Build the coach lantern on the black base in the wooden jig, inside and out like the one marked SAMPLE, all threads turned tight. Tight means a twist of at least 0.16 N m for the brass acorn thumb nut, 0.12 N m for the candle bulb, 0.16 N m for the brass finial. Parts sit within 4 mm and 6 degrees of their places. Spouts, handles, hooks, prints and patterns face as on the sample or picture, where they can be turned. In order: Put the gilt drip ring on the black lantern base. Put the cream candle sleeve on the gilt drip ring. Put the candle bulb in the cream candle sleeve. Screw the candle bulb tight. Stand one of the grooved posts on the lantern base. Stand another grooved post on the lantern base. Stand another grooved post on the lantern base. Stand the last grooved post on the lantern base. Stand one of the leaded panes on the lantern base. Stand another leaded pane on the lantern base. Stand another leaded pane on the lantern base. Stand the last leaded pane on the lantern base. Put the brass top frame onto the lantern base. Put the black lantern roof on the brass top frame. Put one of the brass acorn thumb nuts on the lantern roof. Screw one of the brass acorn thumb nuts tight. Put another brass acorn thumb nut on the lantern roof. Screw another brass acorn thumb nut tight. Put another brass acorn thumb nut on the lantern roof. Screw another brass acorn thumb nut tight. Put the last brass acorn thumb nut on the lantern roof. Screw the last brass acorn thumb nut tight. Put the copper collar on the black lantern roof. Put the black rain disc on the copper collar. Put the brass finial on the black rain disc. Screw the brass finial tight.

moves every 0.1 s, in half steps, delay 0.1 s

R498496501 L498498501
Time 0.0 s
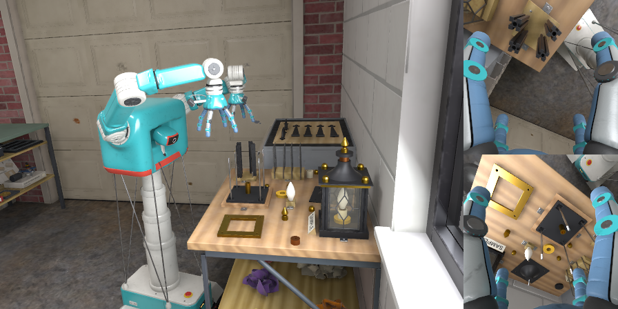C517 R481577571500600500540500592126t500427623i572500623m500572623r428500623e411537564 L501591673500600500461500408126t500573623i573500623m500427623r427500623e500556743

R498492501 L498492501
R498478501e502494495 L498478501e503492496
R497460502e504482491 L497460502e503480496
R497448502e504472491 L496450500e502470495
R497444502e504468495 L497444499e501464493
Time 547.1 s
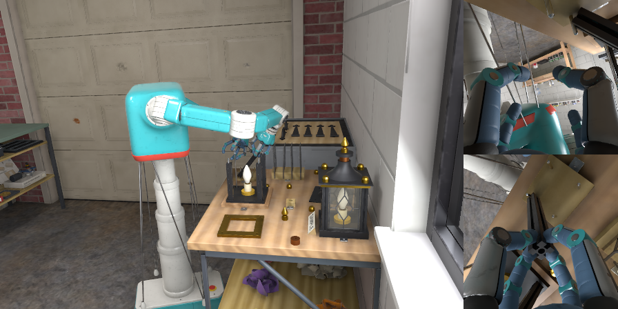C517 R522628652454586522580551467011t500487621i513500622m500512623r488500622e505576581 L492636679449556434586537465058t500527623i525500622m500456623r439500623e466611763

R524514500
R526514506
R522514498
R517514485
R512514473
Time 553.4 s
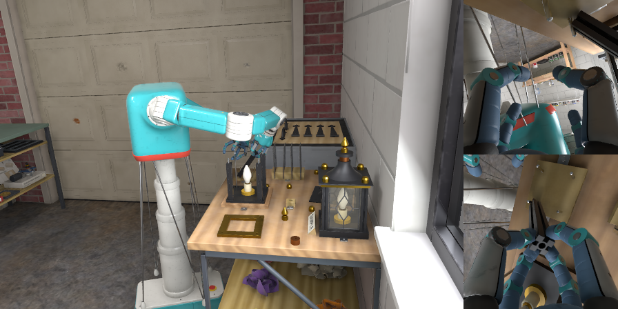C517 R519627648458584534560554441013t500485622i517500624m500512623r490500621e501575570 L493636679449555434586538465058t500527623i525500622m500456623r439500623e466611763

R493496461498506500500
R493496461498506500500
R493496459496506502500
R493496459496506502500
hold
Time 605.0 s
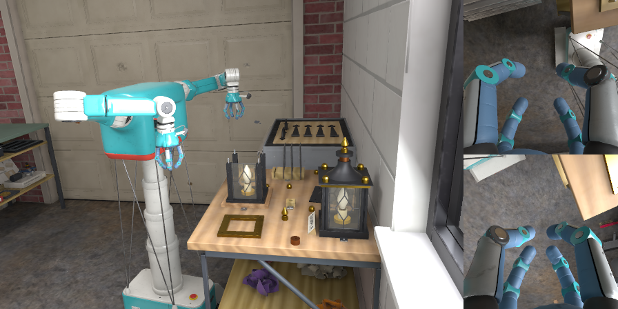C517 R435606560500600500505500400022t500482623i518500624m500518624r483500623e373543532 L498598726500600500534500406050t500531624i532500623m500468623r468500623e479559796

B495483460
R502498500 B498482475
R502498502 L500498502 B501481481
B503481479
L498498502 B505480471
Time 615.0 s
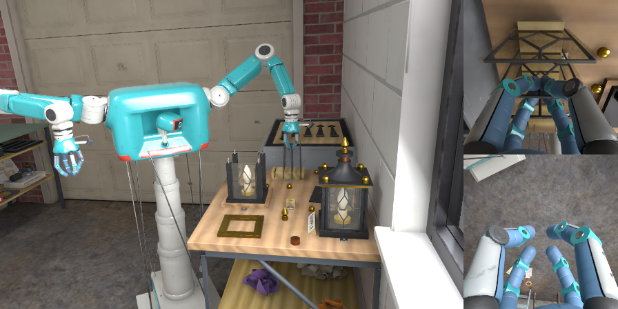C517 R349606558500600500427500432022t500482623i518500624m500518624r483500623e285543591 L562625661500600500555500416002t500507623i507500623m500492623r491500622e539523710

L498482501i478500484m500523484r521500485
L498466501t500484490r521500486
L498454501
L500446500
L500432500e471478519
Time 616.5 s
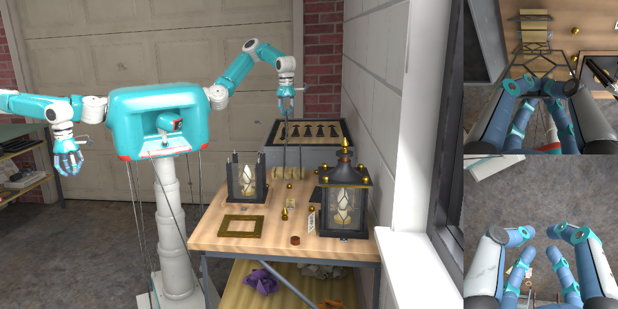C517 R349606558500600500427500432022t500482623i518500624m500518624r483500623e285543591 L555582656500600500554500416001t500507623i507500622m500492623r492500622e526516721

L462466471e512506493
L456472467
L451478464
L448482461
L445486458
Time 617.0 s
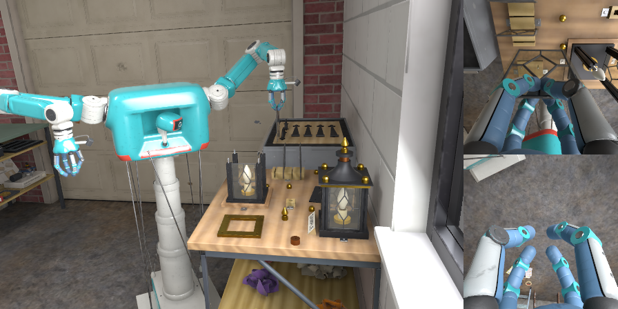C517 R349606558500600500427500432022t500482623i518500624m500518624r483500623e285543591 L544575647500600500554500416001t500507623i507500622m500492623r492500622e530518719

L439494454
L434498452500500500500
L443500459e593602426
L459500468e600644411
L466498472498500501500e574632399
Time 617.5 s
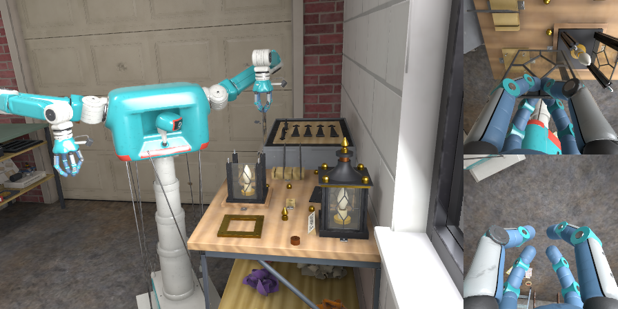C517 R349606558500600500427500432022t500482623i518500624m500518624r483500623e285543591 L528574636500600500554500416001t500507623i507500622m500492623r492500622e546531706

L465500474
L458498471
L441500460e508514410
L425502446e501498396
L416502437e490482389
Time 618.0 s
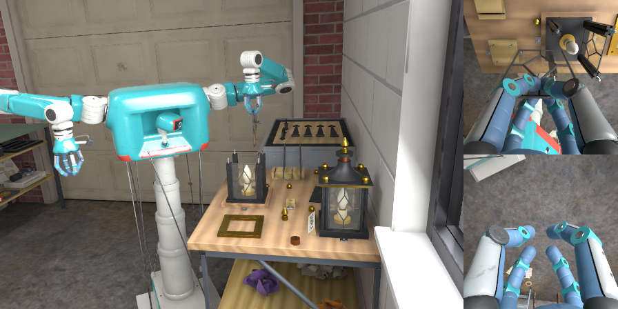C517 R349606559500600500427500432022t500482623i518500624m500518624r483500623e285543591 L516575627500600500554500416001t500507623i507500622m500492623r492500622e556551682

L413500436e479470393
L420500442498500501500e474466410
L432500452e472466429
L451498464e479472452
L468498477e485482469
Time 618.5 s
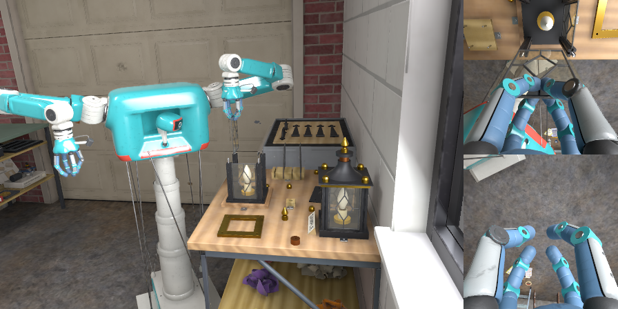C517 R349606558500600500427500432022t500482623i518500624m500518624r483500623e285543591 L495576611500600500554500416001t500507623i507500622m500492623r492500622e551544655

L483498489
hold
hold
hold
L499506503
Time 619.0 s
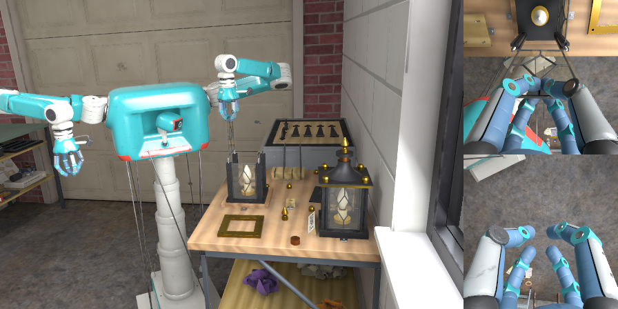C517 R349606558500600500427500432022t500482623i518500624m500518624r483500623e285543591 L492576609500600500554500416001t500507623i507500622m500492623r492500622e549541650

L499514504500498500500
L499518504
L499518504
L499516503
L499512503i478501484r521501486
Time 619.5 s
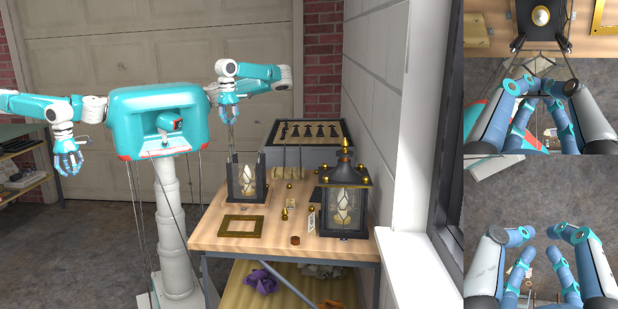C517 R349606558500600500427500432022t500482623i518500624m500518624r483500623e285543591 L492581609500600500555500416001t500507623i507500622m500492623r492500622e549543651

L499508503i478501484r521501486
L501508502i478501484r521501486
L500510500i478501484r521501486
L498510501i478501484r521501486
Li478501484r521501486
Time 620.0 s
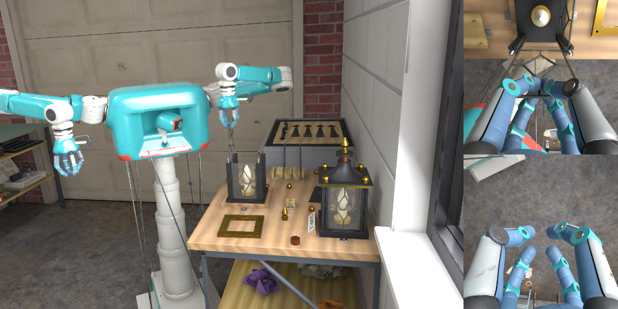C517 R349606558500600500427500432022t500482623i518500624m500518624r483500623e285543591 L492584609500600500555500416001t500507623i507500622m500492623r492500622e550545651

Li478501484r521501486
Li478501484r521501486
Li478501484r521501486
L501500502i478501484m501522484r521501486
L503512501i478501484m501522484r521502486
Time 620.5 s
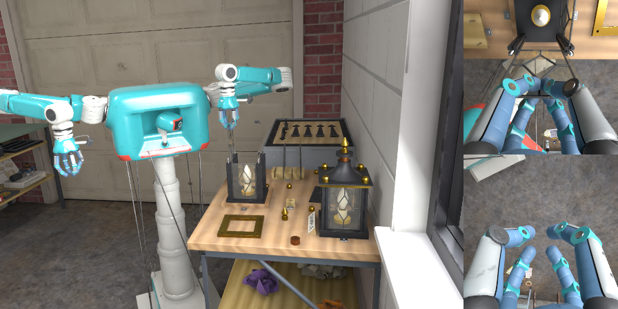C517 R349606558500600500427500432022t500482623i518500624m500518624r483500623e285543591 L492584609500600500555500416001t500507623i507500622m500492623r492500622e550545651

L502528499501500502500i478502484m501522484r521502486
L502548499i478502484r521502486
L502564499501500502500i478502484m501522485r521502486
L501572502i478502484m501522485r521502486
L501576502i478502484m501522485r521502486
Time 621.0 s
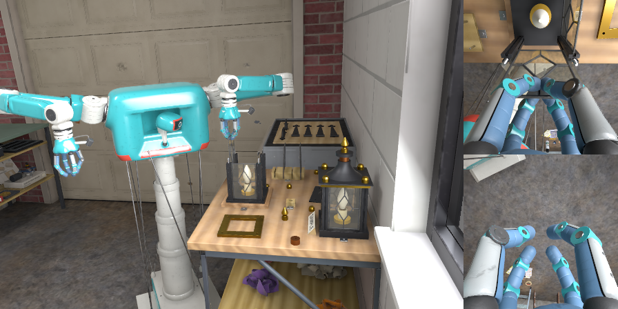C517 R349606558500600500427500432022t500482623i518500624m500518624r483500623e285543591 L493597609499600501555501416001t500507623i507500622m500492623r492500622e551551652

L499578503500500500500i478502484m501522485r521502486
L499574503i478502484m501522485r521502486
L501564502i478502484m501522485r521502486
L500550500i478502484m501522485r521502486
L500532500i478502484m501522485r521502486
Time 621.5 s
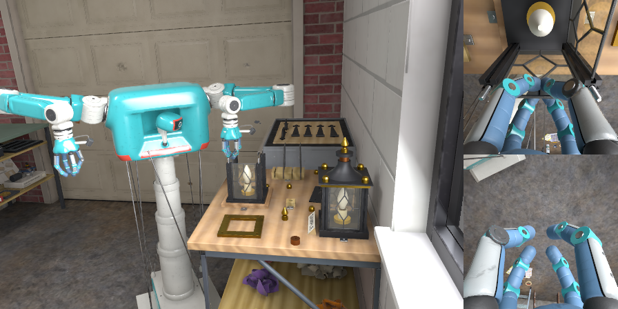C517 R349606558500600500427500432022t500482623i518500624m500518624r483500623e285543591 L493617609498600501555502416001t500507623i507500622m500492623r492500622e552562652

L499518503i478502484m501522485r521502486
L499506503i478502484m501522485r521502486
Li478502484m501522485r521502486
Li478502484m501522485r521502486
Li478502484m501522485r521502486
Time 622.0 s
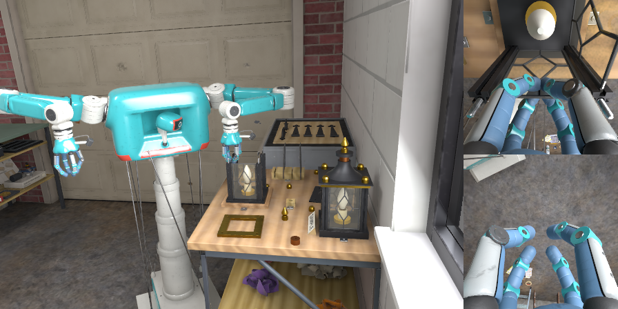C517 R349606558500600500427500432022t500482623i518500624m500518624r483500623e285543591 L493621609498600501555501416001t500507623i507500622m500492623r492500622e552565652

L500498500t500488493i483502489m501517489r516502490
Lt500496498i494501497m500506497r506501497
Lt500501500i501500500m500499500r499500500
Lt500502500i502500500m500498500r498500500
Lt500503500i503500500m500497500r497500500
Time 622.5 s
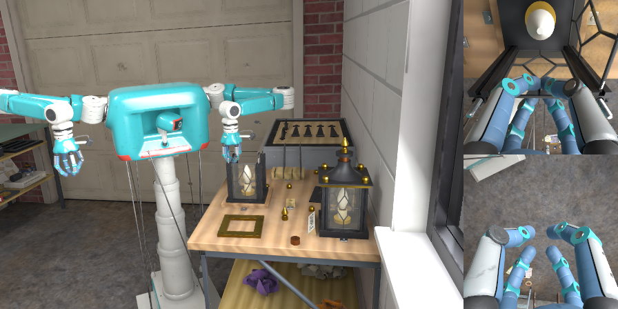C517 R349606558500600500427500432022t500482623i518500624m500518624r483500623e285543591 L493620609498600501555501416005t500509623i509500623m500490623r490500623e552565652

Lt500504500i504500500m500496500r496500500
Lt500512500i512500500m500489500r488500500
Lm500489500r488500500
Lt500507500i508500500m500493500r493500500
Lr498500501
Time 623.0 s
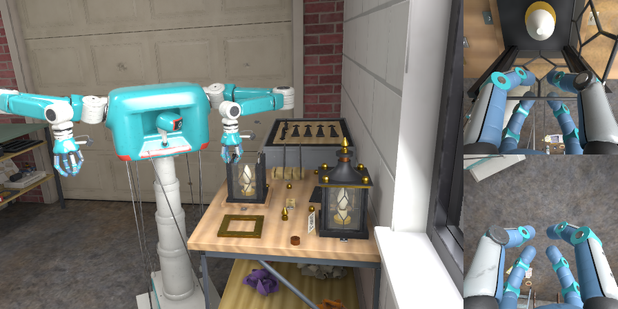C517 R349606558500600500427500432022t500482623i518500624m500518624r483500623e285543591 L493621609498600501555501416026t500520623i519500623m500481623r480500622e552565652

L499494503
L499482503
L501466502
Re502500499 L501448502e501466502
L503438503
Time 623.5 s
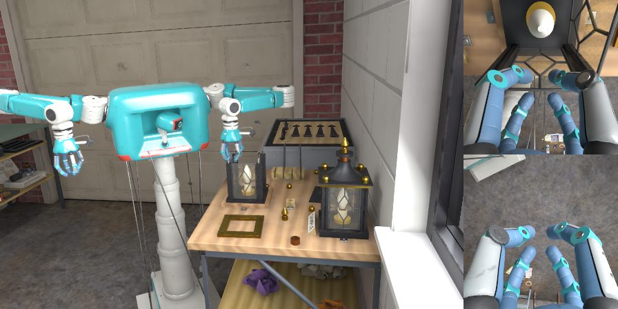C517 R349606558500600500427500432022t500482623i518500624m500518624r483500623e285543591 L493616609498600501555502416028t500521623i521500623m500479623r479500623e552563652

L508434506
L516438509
L524448515
L531460516
L540476522
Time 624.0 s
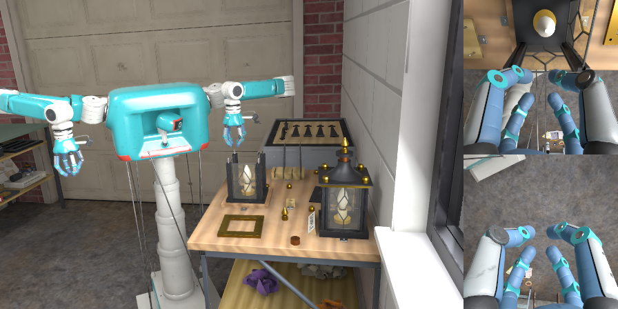C517 R349606558500600500427500432022t500482623i518500624m500518624r483500623e285543591 L497601611498600501555501416028t500521623i521500623m500479623r479500623e553554656

L549488525
L561502533499500498500
L572514542
L581520554
L586522561
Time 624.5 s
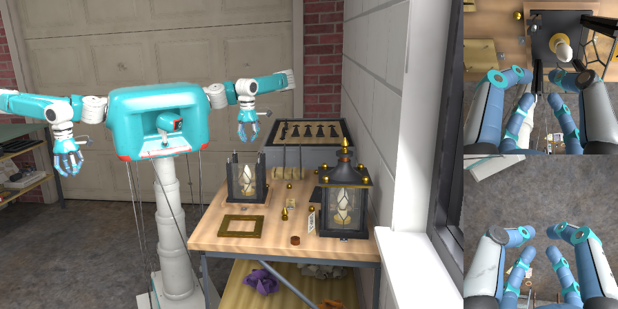C517 R349606558500600500427500432022t500482623i518500624m500518624r483500623e285543591 L513601620499600500555501416028t500521623i521500623m500479623r479500623e556549675

L584524568
L579524572
L574522575
L573524580
L570524583501502497500e447450572
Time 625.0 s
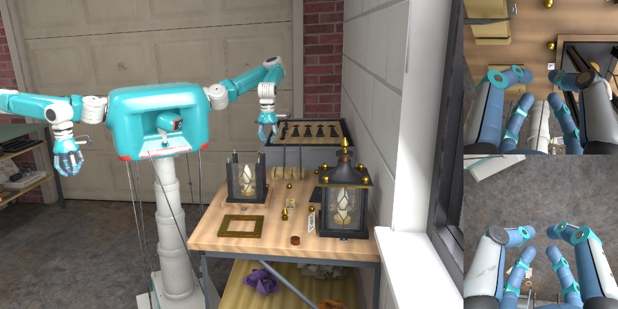C517 R349606558500600500427500432022t500482623i518500624m500518624r483500623e285543591 L535608638499600500555500416028t500521623i521500623m500479623r479500623e549537705

L566522585e449460559
L561520580
L555520576500500500500
L542516559
L527510539
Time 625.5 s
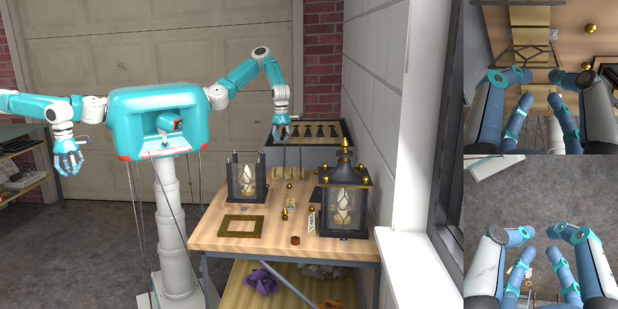C517 R349606558500600500427500432022t500482623i518500624m500518624r483500623e285543591 L551615659500600500555500416028t500521623i521500623m500479623r479500623e536526720

L513502519
hold
hold
L500498500
L500502500
L500512500
